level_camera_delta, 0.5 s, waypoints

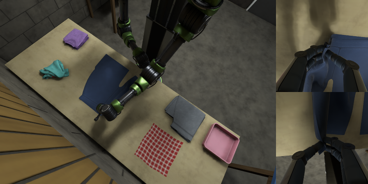R 141 987 490, -2 100 2, -80 -3 59, 0, tips 0 -4 144, 12 11 146, -12 10 146. L -158 1000 199, 0 100 0, -81 0 59, 0, tips 0 15 143, 12 -2 147, -12 -2 146. Base. Camera 1113, 8 93 35, 100 -8 0

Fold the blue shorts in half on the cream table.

R456451533505500508500t500522487i500481491m500481491 L474477519498500502500t500480491i500518490m500517491 B500500500
